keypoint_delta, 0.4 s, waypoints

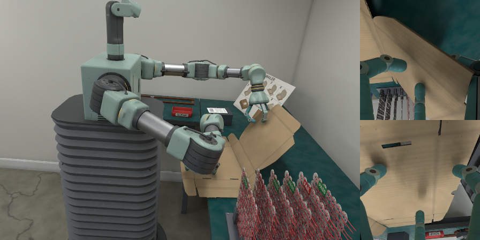R 133 629 967, -6 94 32, -83 -23 51, 112, tips 0 -65 146, 55 32 147, -55 32 147. L 426 502 1163, 17 91 -37, 83 7 56, 44, tips 0 30 133, 26 -15 132, -26 -15 132. Base. Camera 661, 3 41 91, 100 -7 0

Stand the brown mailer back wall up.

R504506511499503475487505488t500488498i500500500m500500500 L491499535499500509506506514t500500500i500500500m500500500 B500500500
